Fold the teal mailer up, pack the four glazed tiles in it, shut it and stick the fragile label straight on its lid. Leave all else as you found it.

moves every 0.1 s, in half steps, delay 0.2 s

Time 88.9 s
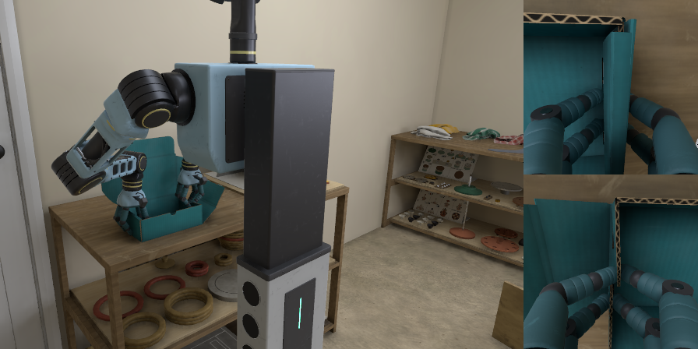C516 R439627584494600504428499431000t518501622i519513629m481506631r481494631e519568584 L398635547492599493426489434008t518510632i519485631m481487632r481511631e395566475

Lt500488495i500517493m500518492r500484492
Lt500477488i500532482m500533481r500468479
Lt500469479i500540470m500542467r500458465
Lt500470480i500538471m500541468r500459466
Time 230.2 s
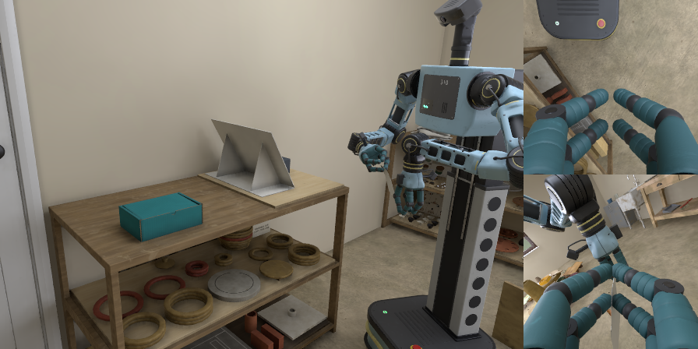C516 R612591598519515403412547490000t519495630i519508631m481508631r481495631e656580706 L623618556500600500522500402004t519510631i519490631m481490631r481510631e677565501

B507507494
B507507494
B508507494
B508507494
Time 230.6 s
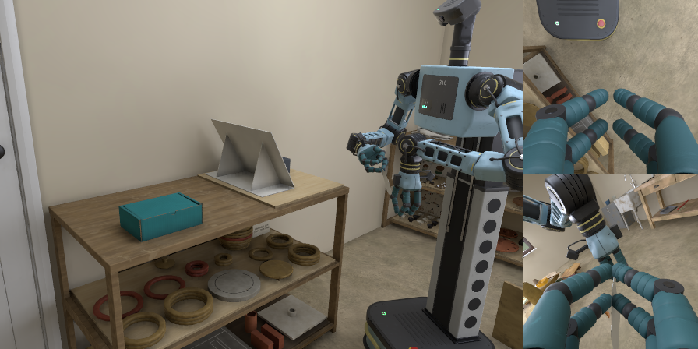C516 R609591596517515403412547492000t519495630i519508631m481508631r481495631e655580703 L620618553500600500520500402004t519510631i519490631m481490631r481510631e672565498

B507507495
B506507495
B506506495
B506505496
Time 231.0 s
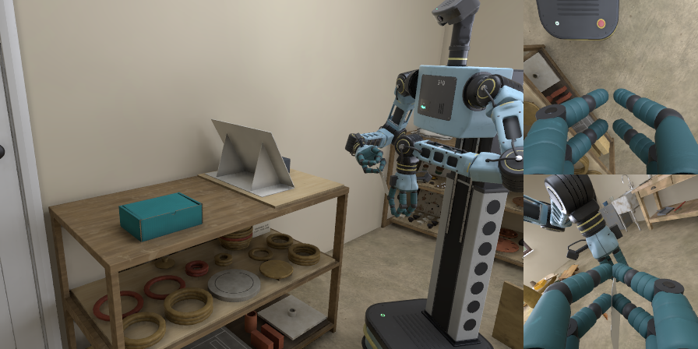C516 R607591594516515402412547493000t519495630i519508631m481508631r481495631e654580700 L616618551500600500519500402004t519510631i519490631m481490631r481510631e668565495

B505504497
B503503497
B502503498
hold
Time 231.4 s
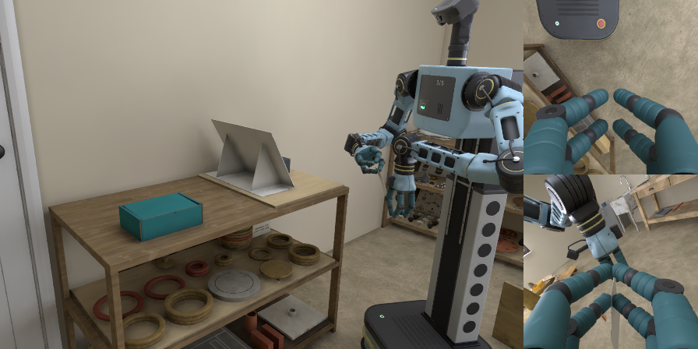C516 R605591592515515402412547494000t519495630i519508631m481508631r481495631e653580698 L614618549500600500518500402004t519510631i519490631m481490631r481510631e665565492

hold
Ri500498498 B501500499
B502501498
B503503497
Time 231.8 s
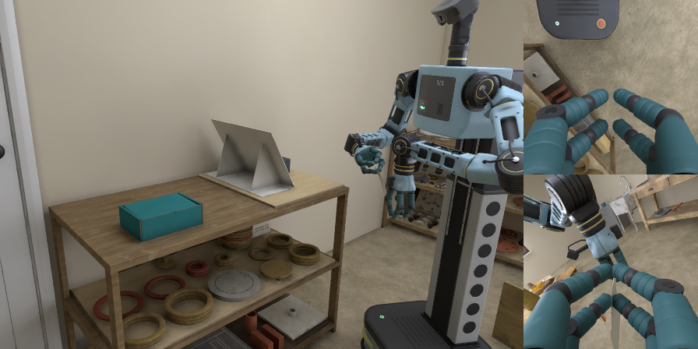C516 R605591592514515402412547494000t519495630i519508631m481508631r481495631e653580697 L614618548500600500517500402004t519510631i519490631m481490631r481510631e664565491

Ri500497499 B504504497
B505505497
B505505496
B506506495
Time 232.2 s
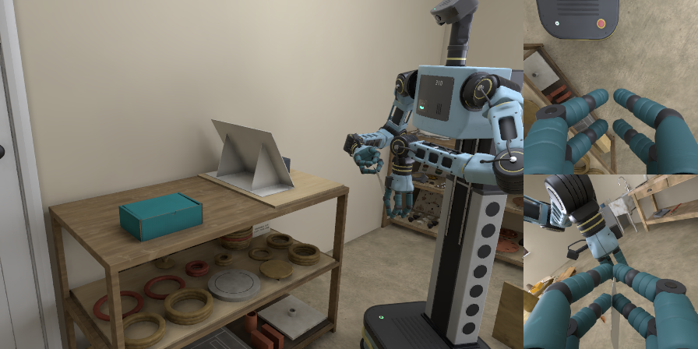C516 R603591591513515402412547495000t519496630i519509630m481508631r481495631e653580696 L612618548500600500517500401004t519510631i519490631m481490631r481510631e662565490

B507506495
B507507495
B507507494
B508508494
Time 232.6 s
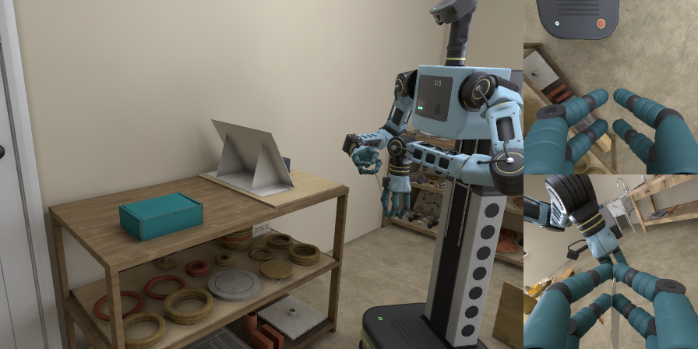C516 R601591589512515402412547496000t519496630i519509630m481508631r481495631e652580694 L609618546500600500515500401004t519510631i519490631m481490631r481510631e658565488

B508507494
B507507494
B507507494
B507507495
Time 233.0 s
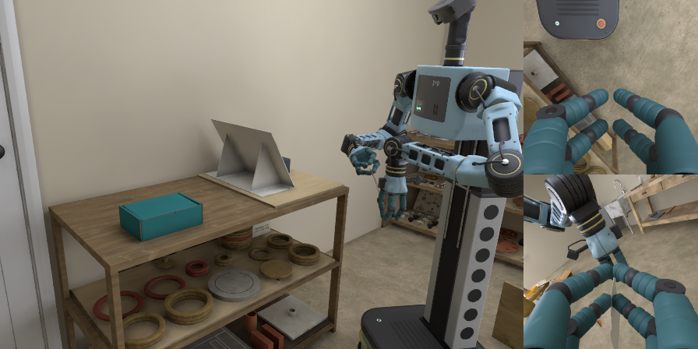C516 R598591587510515402412547498000t519496630i519509630m481508631r481495631e651580690 L605618543500600500513500401004t519510631i519490631m481490631r481510631e654565484

B506506495
B505505496
B505504496
B504504497
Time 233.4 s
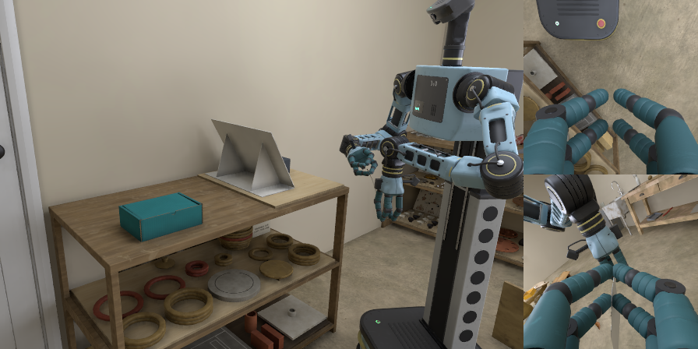C516 R595591585509515402412547499000t519496630i519509630m481508631r481495631e650580688 L602618541500600500512500401004t519510631i519490631m481490631r481510631e649565482

B503503498
hold
Ri500496499 B501501499
hold
